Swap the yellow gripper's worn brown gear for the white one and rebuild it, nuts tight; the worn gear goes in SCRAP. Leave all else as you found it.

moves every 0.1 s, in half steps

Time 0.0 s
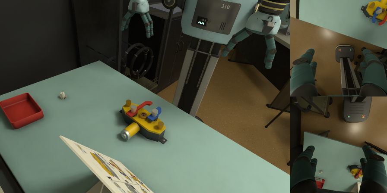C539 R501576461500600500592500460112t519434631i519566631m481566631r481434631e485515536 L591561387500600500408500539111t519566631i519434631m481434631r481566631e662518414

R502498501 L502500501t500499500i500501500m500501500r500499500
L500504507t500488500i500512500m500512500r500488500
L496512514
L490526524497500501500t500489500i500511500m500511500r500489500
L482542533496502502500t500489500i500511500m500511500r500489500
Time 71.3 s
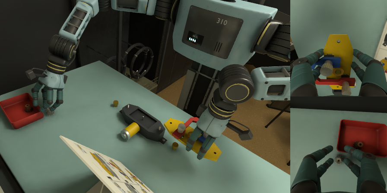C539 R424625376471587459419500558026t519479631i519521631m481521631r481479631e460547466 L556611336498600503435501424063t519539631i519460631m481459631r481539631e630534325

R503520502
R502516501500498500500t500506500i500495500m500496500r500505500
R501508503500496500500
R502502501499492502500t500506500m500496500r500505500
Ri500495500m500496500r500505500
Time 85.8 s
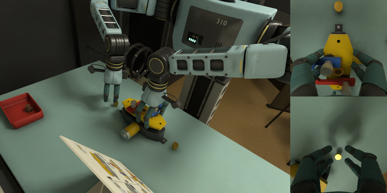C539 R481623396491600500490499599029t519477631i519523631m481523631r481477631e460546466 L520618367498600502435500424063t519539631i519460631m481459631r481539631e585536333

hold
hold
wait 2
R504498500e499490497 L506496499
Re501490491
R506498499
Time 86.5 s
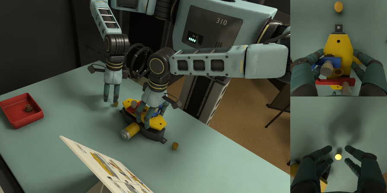C539 R481622396491600499490500599029t519477631i519523631m481523631r481477631e460545466 L520618367498600502435500424063t519539631i519460631m481459631r481539631e585536333

hold
hold
hold
L503498499
L503502499499498502500
L503504499
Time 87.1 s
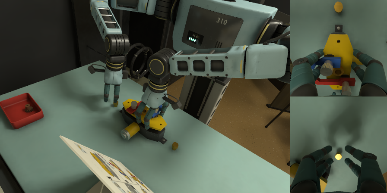C539 R481623396491600500490500599029t519477631i519523631m481523631r481477631e460545465 L520619367498600502436500423063t519539631i519460631m481460631r481539631e585536333

L503502502
L503502502
hold
L503498499
hold
hold
L502496501
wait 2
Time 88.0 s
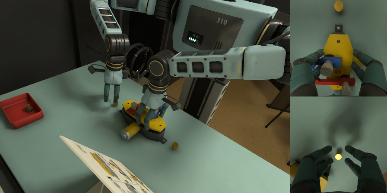C539 R481623396491600500490500599029t519477631i519523631m481523631r481477631e460545465 L520620367498600501436500423063t519539631i519460631m481459631r481539631e584536333

L503496499
L501496498
L499496497
L499496497t500475496m501540488
L499498497
L499500497
Lr501462488
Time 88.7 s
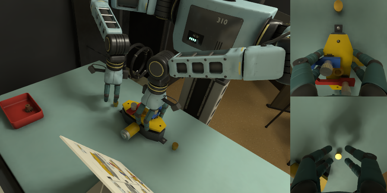C539 R481622396491600499490500599029t519477631i519523631m481523631r481477631e460545465 L520621367498600502436500423063t519539631i519459631m481459631r481538631e584537333

L501502498
L503502499
L503504499t500476496i501539489m501539489r501463489
hold
hold
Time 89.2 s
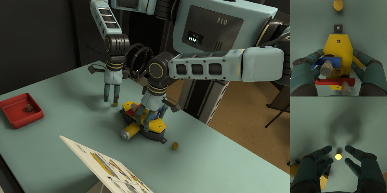C539 R481623396491600500490500599029t519477631i519523631m481523631r481477631e460545465 L520622367498600502436500423063t519539631i519459631m481459631r481538631e584537333

hold
L502498501500500500500
L502500501
L502502501
L503504502
L503502502500500500500
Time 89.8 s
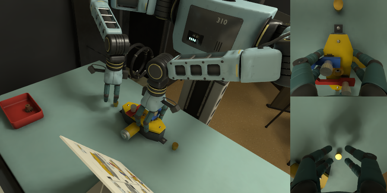C539 R481623396491600500490500599029t519477631i519523631m481523631r481477631e460545465 L520623367498600501436500423063t519539631i519459631m481459631r481539631e584538333

L503502502
Li501540489m501540488
hold
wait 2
L504500500500500500500t500488499i500521497m500521497r500480497
Lt500501500i500500501m500500501r500500501
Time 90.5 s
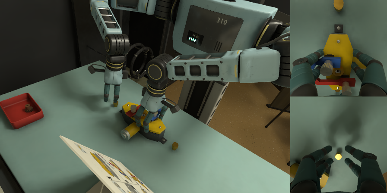C539 R481623396491600500490500599029t519477631i519523631m481523631r481477631e460545465 L520623367499600501436500423063t519539631i519459631m481459631r481539631e583538334

Lt500502500i500498500m500498500r500502500
Lt500504500i500496500m500496500r500504500
hold
Lm500497500
hold
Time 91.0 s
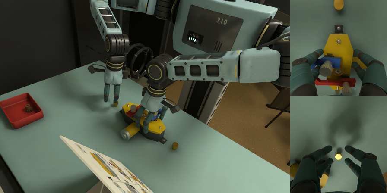C539 R481623396491600500490500599029t519477631i519523631m481523631r481477631e460545465 L520623367499600501436500423072t519544631i519455631m481456631r481543631e583538334

hold
Lm500497500
L502498501m500497499
L502492501
L502482501
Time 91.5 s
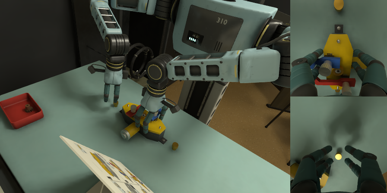C539 R481623396491600500490500599029t519477631i519523631m481523631r481477631e460545465 L520623367499600501436500423072t519544631i519455631m481454631r481543631e583538334

L504466500
L504448500m500499500
L507438497498496499500t500488500i500512500m500513501r500489500
L512438491498488499500
L525452482498474496500t500488500i500512500m500512500r500489500
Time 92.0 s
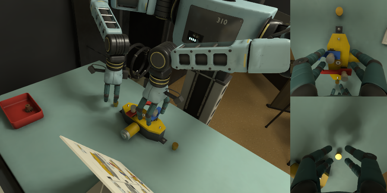C539 R481623396491600500490500599029t519477631i519523631m481523631r481477631e460545465 L521613366499600500438500422056t519535631i519462631m481461631r481537631e586533333

L545474469499456494500t500488500i500512500m500512500r500488500
L560490457497442493500t500495500i500511500m500512500r500489500
L569502453496432491500t500495500i500505500m500511500r500494500
L573504454496428491500t500497500i500505500m500506500r500495500
L573506458499428490500t500495499i500506498m500505498r500494498
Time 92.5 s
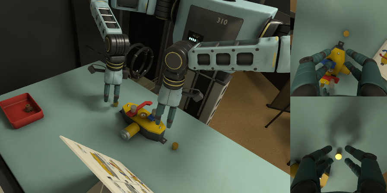C539 R481622396491600500490500599029t519477631i519523631m481523631r481477631e460545465 L533610358504600499475500403034t519525631i519474631m481475632r481525632e597529329

L568510462498436492500t500488497i500517495m500515495r500482495e550492488
L557518469500450493500t500499500i500501500m500501500r500499500
L544526475499466494500t500503501m500497501r500504501
L530534481
L524540484
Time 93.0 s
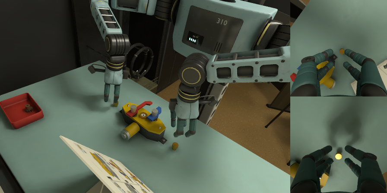C539 R481622396491600500490500599029t519477631i519523631m481523631r481477631e460545465 L544614351508600501510500401027t519522631i519479631m481478631r481521631e606529327

L520542487
L518536490
L514528492
L510518495500500500500
hold
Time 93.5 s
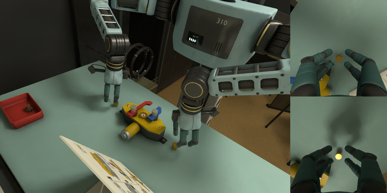C539 R481622396491600500490499599029t519477631i519523631m481523631r481477631e460545465 L547622349509600501511500401029t519523631i519477631m481477631r481523631e607533325

hold
L502500501
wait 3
R502504501 L502504501
R502510501 L501510503502502501500
R502518501 L502518501
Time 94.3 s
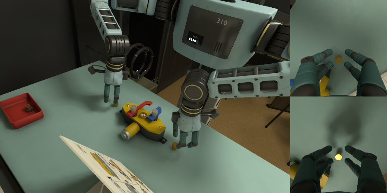C539 R481624396491600500490499599029t519477631i519523631m481523631r481477631e460546465 L547623349509600501510500401029t519523631i519477631m481477631r481523631e607533325

R502524501 L502524501
R503526502 L502528501500500500500
R503526502498500499500 L502528501
R503522502 L503522502
R502516501t500506500i500495500m500494500r500506500 L503516502t500494500i500506500m500505500r500494500
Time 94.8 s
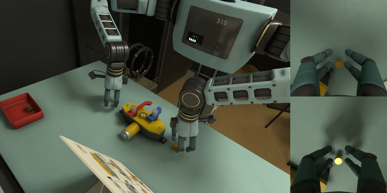C539 R481629396491600499490500599029t519477631i519522631m481523631r481477631e460548464 L547629349509600501510501400029t519523631i519477631m481477631r481523631e605536325

R502510501500496500500t500503500i500498500m500498500r500503500 L502508501500496500500t500497500i500502500m500502500r500498500
R503504499500494500500t500504499i500493499m500492498r500508498 L502504501500492500500t500495498i500507498m500507498r500493498
Rt500505500i500496500m500495500r500505500 Lt500495500i500505500m500504500r500495500
Rr500505500
Ri500497501m500502501r500499501 L502498501500502500500i500503501m500500501r500502501
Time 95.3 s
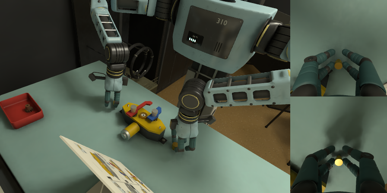C539 R481630396492600499487500599015t519485631i519516631m481518631r481483631e460549464 L548630349509600502513501401014t519515631i519485631m481482631r481517631e605537325

R501498503500502500500t500504500i500496501m500502500 Lt500496500i500504500m500498500
Ri500496500 Lt500498499i500503499m500503499r500496499
R502500501500502500500t500502499i500497498m500494498r500506498 L502500501500502500500t500495498i500508497m500510497r500489497
R502500501500502500500t500505498i500493497m500488497r500512496 Lt500494497i500509496m500512496r500486495
R502500501500502500500t500506497i500491496m500486496r500514495 L502500501500502500500t500495498m500511497r500488496
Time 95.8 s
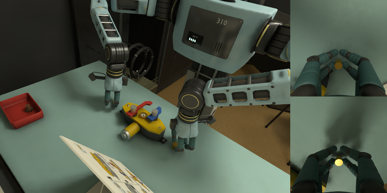C539 R481630396492600499488500599004t519490630i519510629m481517631r481484631e460549464 L547630349509600502511501401000t519509629i519493628m481484630r481516631e605537325

R502498501500504500500t500505498 L502500501499502502500
Rt500502499i500496498 L502498501
R502494501t500501500i500498499 L502496501500502500500
R502490501t500497501i500504501m500494498r500506498 L502490501
R502478501 L502478501
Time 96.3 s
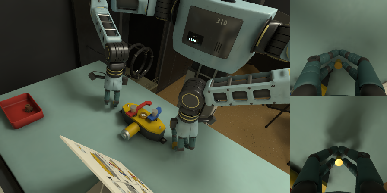C539 R481629396492600499490500599000t519491629i519508628m481517631r481484631e460548464 L547629349509600502510501401000t519508628i519494628m481483631r481515631e605537325

R502470501t500499501i500501501m500492498r500508498 L502470501
R503474502t500503499i500496499m500488496r500513496 L502476501
R502486501 L502486501
hold
hold
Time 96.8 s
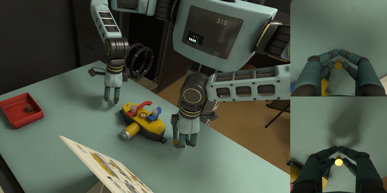C539 R481626396492600499490500599000t519492629i519506628m481516631r481485631e460547465 L547625349509600502510501401000t519508628i519494628m481483631r481515631e606535325

hold
hold
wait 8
R506486499 L501488503
R508472495 L499474506499500502500
R514452490 L493452512
